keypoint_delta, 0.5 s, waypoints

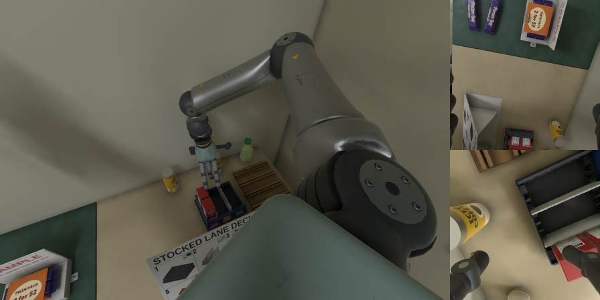R -56 623 472, 12 99 1, 13 -1 -99, 70, tips 0 -44 145, 23 102 129, 0 43 147, -23 103 129. L -516 283 86, 0 100 0, -51 0 86, 126, tips 0 76 145, 23 -74 147, 0 -74 147, -23 -74 147. Base. Head -46 47. Camera 799, 0 74 67, 100 0 0

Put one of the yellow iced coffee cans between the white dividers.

R507506567439497496556498577t500500500i500499501m500500500r500499501 L500500499 B500500500
